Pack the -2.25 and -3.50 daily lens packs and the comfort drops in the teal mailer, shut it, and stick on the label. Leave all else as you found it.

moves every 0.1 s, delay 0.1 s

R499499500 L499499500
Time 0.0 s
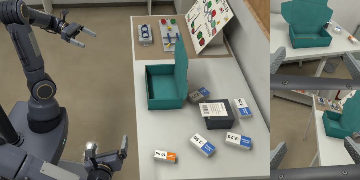C546 R479701380510530595592462502110e407645337 L445700522590524463466486407110e384637482

B501503501
B505510505
B511520509
B516531514
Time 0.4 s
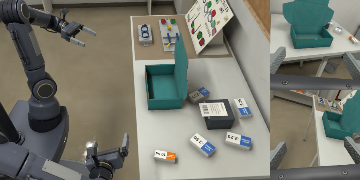C546 R482701384509529595592462503110e411645341 L446699526590524465467486407110e386637486

B520540518
B523547521
B526553523
B527557525
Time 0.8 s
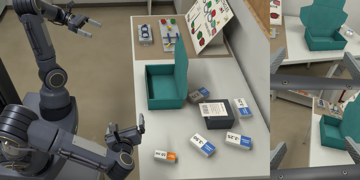C546 R499701414502530596592462510110e428645362 L454699553593524471474486404110e394637505

B528558526
B529559527
B528557526
B526554524
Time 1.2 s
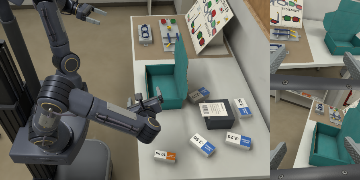C546 R514701443495530595591462516110e449645390 L458700578594524478481486403110e403637530

B523546521
B520541519
B516531515
B512523510
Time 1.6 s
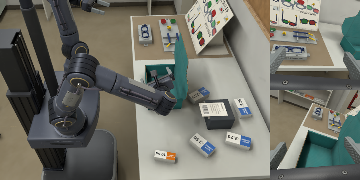C546 R523701468490530595590462522110e461645410 L460700599596524483486485402110e408637547

R499500498 B506512505
hold
hold
hold
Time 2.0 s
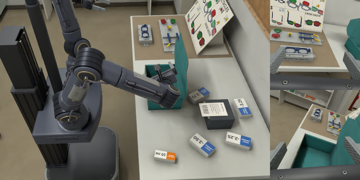C546 R525701471489530595590462522110e464645414 L460699602596524484487486402110e409637550

hold
hold
hold
hold
R501502495500504501472
